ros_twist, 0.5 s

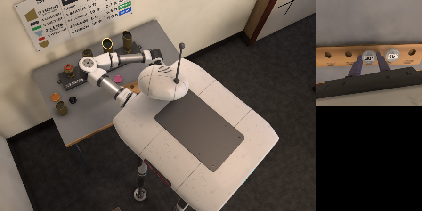R 446 -269 47, 0 1 -100, -25 -97 -1, 41. Base. Camera -163 439 1719, 25 -32 -91, -72 -69 5

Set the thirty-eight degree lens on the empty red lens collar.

twist: {linear: {x: 0.117, y: 0.104, z: 0.135}, angular: {x: -0.01, y: 0.01, z: 0.00}}
gripper: {position: 0.034}
cmd_vel: {linear: {x: 0.000, y: 0.000}, angular: {z: 0.000}}
